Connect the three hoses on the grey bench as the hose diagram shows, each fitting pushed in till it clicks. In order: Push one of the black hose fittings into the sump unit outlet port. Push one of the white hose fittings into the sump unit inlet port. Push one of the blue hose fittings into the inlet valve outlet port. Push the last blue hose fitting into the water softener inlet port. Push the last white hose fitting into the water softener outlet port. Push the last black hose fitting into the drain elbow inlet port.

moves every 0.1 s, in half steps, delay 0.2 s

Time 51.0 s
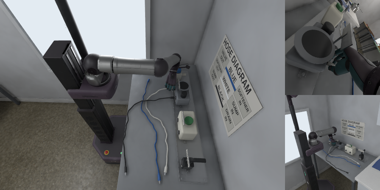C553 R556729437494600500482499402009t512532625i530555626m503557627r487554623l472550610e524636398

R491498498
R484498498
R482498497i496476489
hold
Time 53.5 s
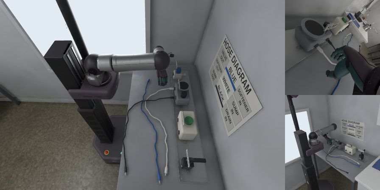C553 R538718447497600499529500404051t515514624i521580626m504580625r488580622l472582610e524624397

R451504533501450498500e500496523
R450508535501450498500
R447510535501450498500
R446514537501450498500
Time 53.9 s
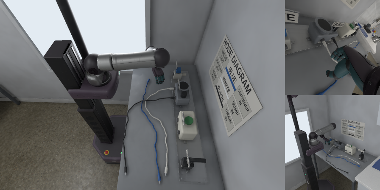C553 R531718453498600499554500416051t515514624i521580626m504580625r488580622l472582610e524622400

R446518537503450500500
R445522538503450500500
R442528539503450500500
R442534539502450497500e499520540
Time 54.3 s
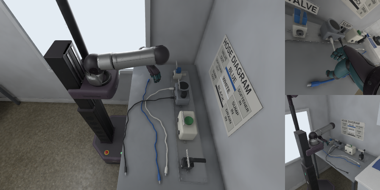C553 R523721459499600499575500433051t515514624i521580626m504580625r488580622l472582610e524621405

R442538536501452498500
R447538532503458500500
R456532527503466500500
R468522518503476500500
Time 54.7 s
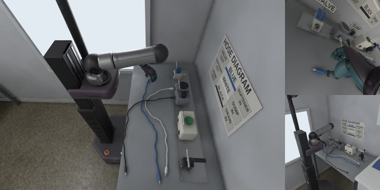C553 R514726465500600500590500456051t515514624i521580626m504580625r488580622l472582610e524624412

R480512510
hold
R496502499500498500500
hold
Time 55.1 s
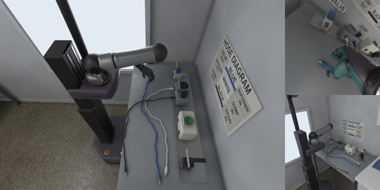C553 R509730468500600501595500468051t515514624i521580626m504580625r488580622l472582610e523626416

R498498499
hold
R498500499t500505500i500495500m500495500r500495500l500497500
R498510499
R501522498501498498500t500505500i500494500m500495500r500495500l500497500
R503536500t500504500i500494500m500495500r500495500l500497500
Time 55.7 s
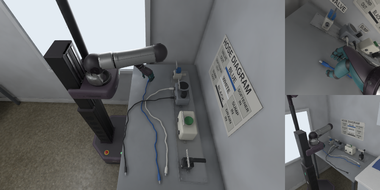C553 R509730469500600501595500468046t515516624i521577626m504577625r488577622l472581610e523626417

R503544500t500504500i500494500m500495500r500495500l501497500
R500544500t500504500i500494500m500495500r500495500l501497500
R498538499t500504500i500494500m500495500r500495500l500496500
R498524499t500504500i500494500m500495500r500495500
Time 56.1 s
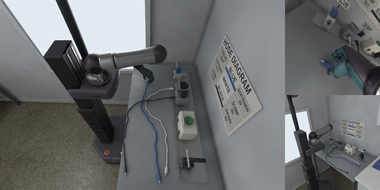C553 R510735469500600501595500469034t515521624i521570626m504571625r488571622l472577610e523629418

Rt500505500i500494500m500495500r500495500l500497500
Rt500505500i500494500m500495500r500495500l500496500
Rt500505500i500494500m500495500r500495500l500496500
Rt500505500i500493500m500495500r500495500l500495500
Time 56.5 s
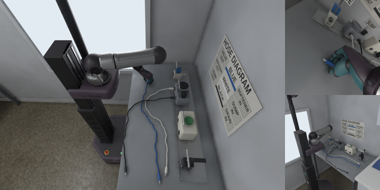C553 R510739469501600501595500469024t515525625i521563626m504565625r488565622l472573610e523633419

Rt500506500i500493500m500495500r500495500l500495500
Rt500506499i500493499m500495500r499495500l500494500
Rt500502499i499498499m500495500r500495500l500494500
Rm500495500r500495500l500494500
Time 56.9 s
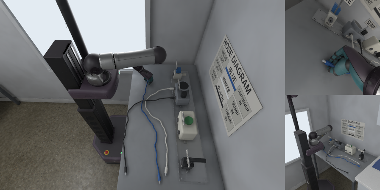C553 R510739469501600501595500469014t515528625i522557627m504559625r488559622l472567610e523633419

Rm500497500r500495500l500494500
Rt502516496i499490497m500498498r500494500l500489500
Rt503529490i499483494m500494496
Rt505539483i499478490m500491495
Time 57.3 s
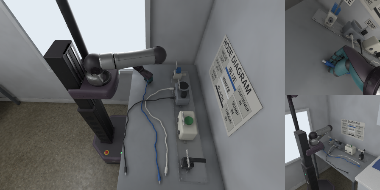C553 R510739469501600501595500469013t515528625i521556626m504555626r488553622l472559610e523633419

Ri499478490l501498499
Ri499477490l501499499
Rt504538483i499476490m501490496r500497499l500499500
Rr500496499l500498500
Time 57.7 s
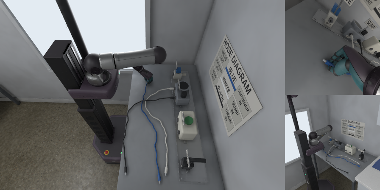C553 R510739469501600501595500469010t515531624i520556626m503555625r487551623l472551609e523633419

Rt504539482i499474489m501489495
Rm501488495r502493497
hold
hold
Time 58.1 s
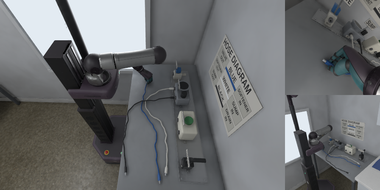C553 R510739469501600501595500469009t515531624i521556627m503554625r487550623l472549609e523633419

R498490499t504540482i498473488
R500478500500504500500e504490488
R508462503502514501500
R515452507500528500500t504541481i497472487m502488494
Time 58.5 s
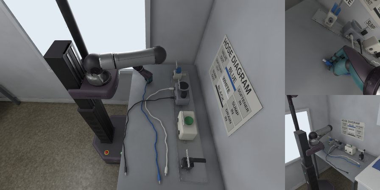C553 R510739469501600501595500469009t516531625i521556627m502553626r488549622l472549609e523632419

R523454510500540500500
R529464512500546500500
R530474513500550500500
R532482514500552500500
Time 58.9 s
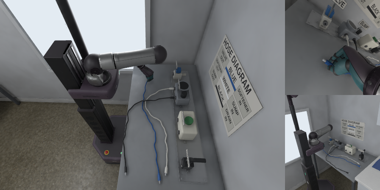C553 R513732470501600501590500455009t516531625i522556627m502553626r488549622l472549609e523630418

R531484516500552500500
R531486516500552500500e498520509
R532488514500552500500e497524510
R533490513501552498500
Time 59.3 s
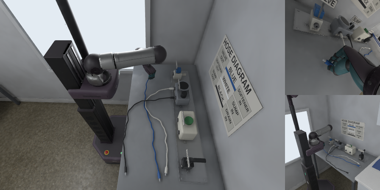C553 R518729473501600501574500433009t516531625i522556627m501553626r488549622l472549609e523631419

R536492513501552498500
R536492513501552498500
R539494512500552500500
R540496513500552500500
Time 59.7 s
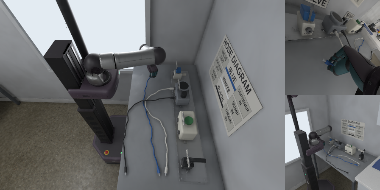C553 R523728475502600501552500415009t516531625i522556627m501553626r488549622l472549609e522635421

R544500511500552500500
R546502513500550500500e491506528
R548506510500548500500e490506533
R545506510501544498500
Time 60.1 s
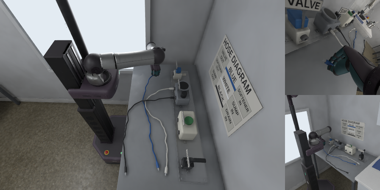C553 R530728477502600501526500404009t516531625i522556627m501553626r488549622l472549609e521638424

R538506507501536498500
R526504502501526498500
R514500501
R506500499
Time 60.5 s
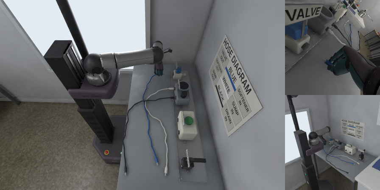C553 R537729479502600500504500400009t516531625i522556627m501553626r488549622l472549609e520639428

hold
hold
hold
R517496498
R537494498500500503500
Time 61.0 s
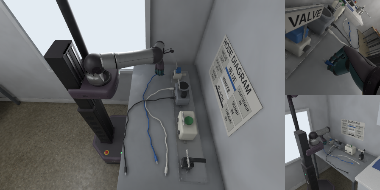C553 R539729479502600500499500400009t516531625i522556627m501553626r488549622l472549609e519640429

R561492497
R571492497499498504500
R565494495
R552496495
